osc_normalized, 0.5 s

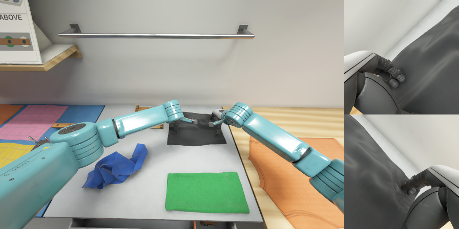R 613 -215 775, 3 0 -100, 100 -1 3, 95, tips 16 -6 123, 22 104 125, 4 105 125. L 623 -16 776, 2 0 -100, -100 1 -2, 59, tips 16 -10 124, 21 -84 125, 4 -85 125. Base. Head 0 45. Camera 180 0 1292, 71 0 -71, 0 -100 0

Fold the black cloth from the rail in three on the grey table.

[0.015, -0.006, 0.036, 0.000, 0.033, 0.000, -0.14, 0.001, 0.067, -0.005, -0.001, -0.136, 0.006, 0.000, -0.130, 0.000, 0.003, 0.001, 0.024, 0.002, 0.005, 0.014, 0.08, 0.002, -0.025, 0.000, 0.000, 0.026, 0.000, 0.000, 0.020, 0.000, 0.000, 0.000, 0.000, 0.000, 0.000]
